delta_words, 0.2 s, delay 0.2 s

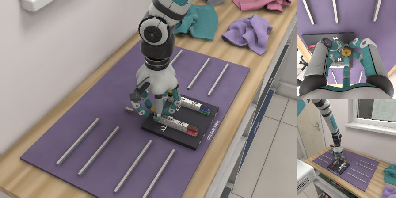R 23 652 687, 0 100 0, -9 0 100, 37, tips 0 -26 147, 25 -8 146, 16 21 147, -15 21 147, -25 -8 146. Base. Camera 713, 0 67 74, 100 -1 0

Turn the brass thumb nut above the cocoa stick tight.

R right 0 ccw 49 open 1t500500500i500500500m500500500r499501499l501500500
